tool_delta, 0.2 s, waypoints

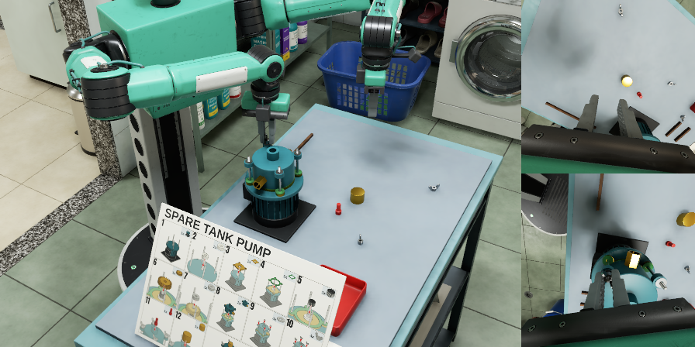R -19 905 1306, 0 100 0, 98 0 -20, 12. L 249 863 1362, 0 100 0, -16 0 -99, 30. Base. Camera 1123, -2 61 79, 100 4 0

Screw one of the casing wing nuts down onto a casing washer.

R500500500500500555495 L500500500500500500500 B500500500
